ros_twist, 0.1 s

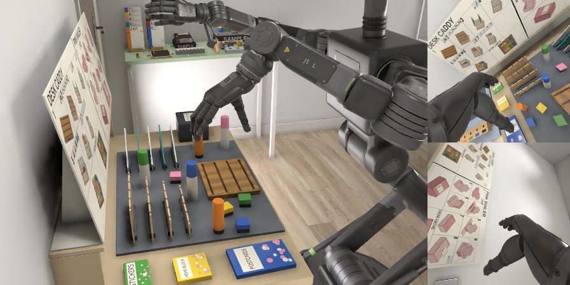R 617 -301 441, 97 -23 -13, 26 88 39, 96, tips 15 -12 123, 21 106 124, 4 106 125, -13 107 122, -28 104 102. L 514 248 282, 0 0 -100, -100 0 0, 96, tips 15 12 123, 21 -106 124, 4 -106 125, -13 -107 122, -28 -104 102. Base. Camera 693 1106 676, -17 -88 -44, -98 19 -2

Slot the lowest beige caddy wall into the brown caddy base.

right_twist: {linear: {x: -0.056, y: -0.044, z: -0.189}, angular: {x: 1.08, y: 1.20, z: -0.48}}
right_gripper: {position: 0.096}
right_thumb: {thumb_x: 0.000, thumb_y: 0.000, thumb_z: 0.000}
right_index: {index_x: 0.000, index_y: 0.000, index_z: 0.000}
right_middle: {middle_x: 0.000, middle_y: 0.000, middle_z: 0.000}
right_ring: {ring_x: 0.000, ring_y: 0.000, ring_z: 0.000}
right_little: {little_x: 0.000, little_y: 0.000, little_z: 0.000}
left_twist: {linear: {x: 0.000, y: 0.000, z: 0.000}, angular: {x: 0.00, y: 0.00, z: 0.00}}
left_gripper: {position: 0.096}
left_thumb: {thumb_x: 0.000, thumb_y: 0.000, thumb_z: 0.000}
left_index: {index_x: 0.000, index_y: 0.000, index_z: 0.000}
left_middle: {middle_x: 0.000, middle_y: 0.000, middle_z: 0.000}
left_ring: {ring_x: 0.000, ring_y: 0.000, ring_z: 0.000}
left_little: {little_x: 0.000, little_y: 0.000, little_z: 0.000}
cmd_vel: {linear: {x: 0.000, y: 0.000}, angular: {z: 0.00}}
